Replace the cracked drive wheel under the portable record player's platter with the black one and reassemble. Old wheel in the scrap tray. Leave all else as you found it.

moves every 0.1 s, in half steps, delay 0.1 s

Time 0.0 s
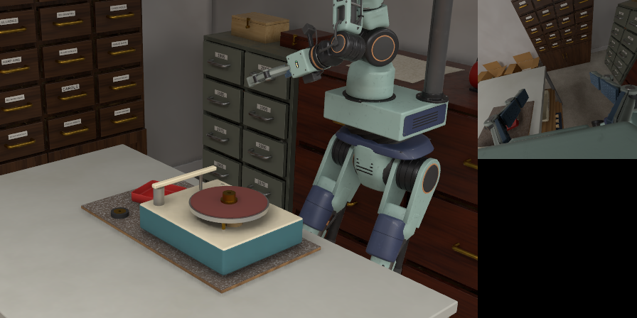C521 R524635762435546560569503573138e575529767

hold
B501498500
B503492500
B506484500
B510477500
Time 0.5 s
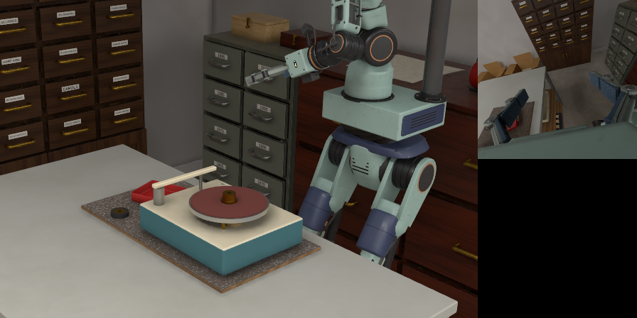C521 R521635763435546560569503573138e572529768

B512472500
B513469500
B513468500
B512470500
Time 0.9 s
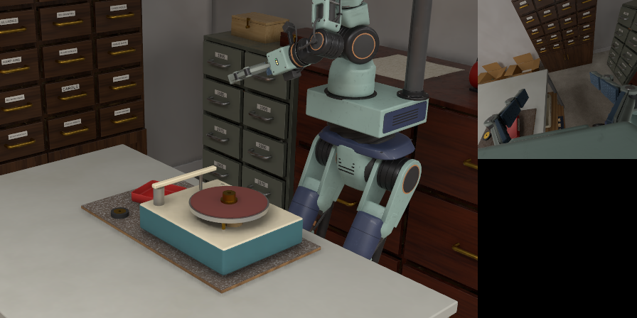C521 R508635769435546560569503573138e559529774

B510475500
B507481500
B504489500
hold
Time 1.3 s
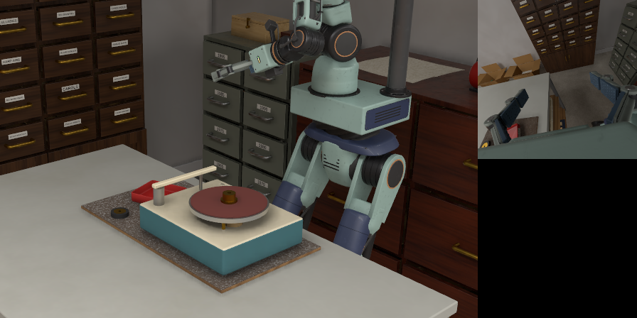C521 R499635774435546560569502573138e550529778

hold
B500500500
hold
R499504498496504501500
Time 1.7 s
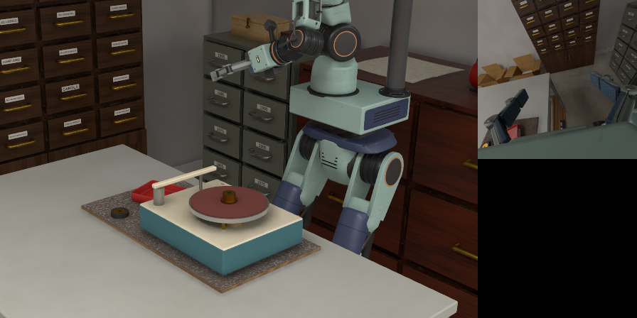C521 R499635773435546560569503573138e551529778

R502506493490510503500
R504510489485518507500
R505514484479524509500
R506516478475528510500e490506487
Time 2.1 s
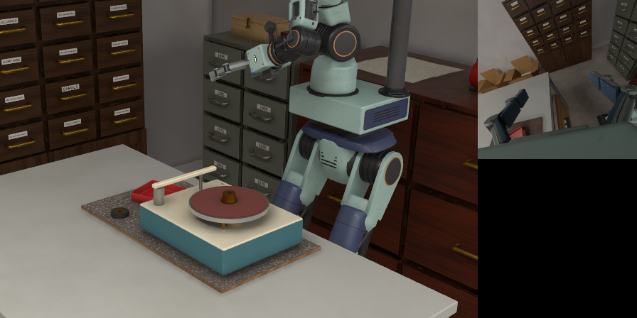C521 R500637771440550563577513563138e547530777

R509518475470536513500e489506483
R511522469467542516500e484510479
R511526461463548518500e480512477
R511528456463556521500e479514473
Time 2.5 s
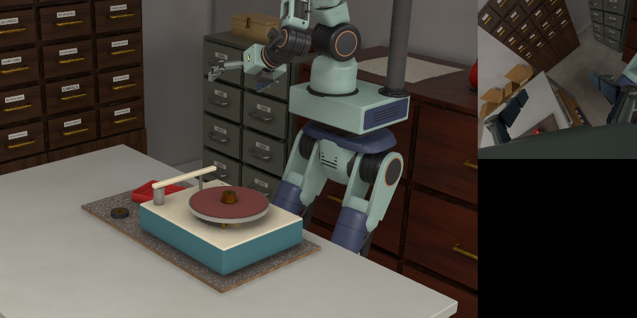C521 R501641766451558566587532536138e545531774

R511528449461562525500e478516469
R510530441462566527500e480518467
R511530433462572529500e481520462
R510532424463578531500e481524459
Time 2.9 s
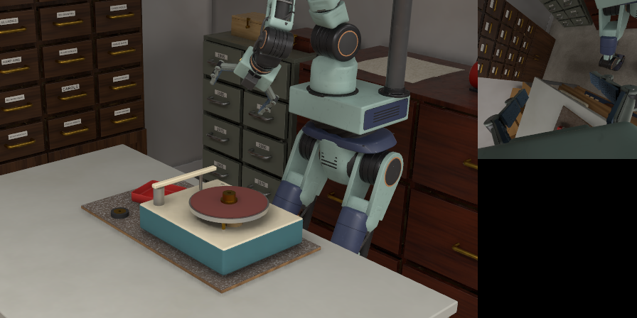C521 R504647754471569566583553481138e540535767

R507530421466580531500e484524457
R504530414468584534500e487528454
R501528406470588536500e491530452
R497526398473588536500e495530451
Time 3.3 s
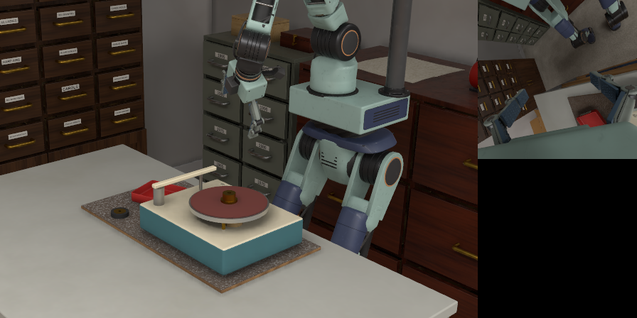C521 R504654733494581558530557424138e536542754

R493522396477588536500e496532450
R491522391477588536500e501534449
R489518387478588534500e506532450
R486512387479584532500e510532451
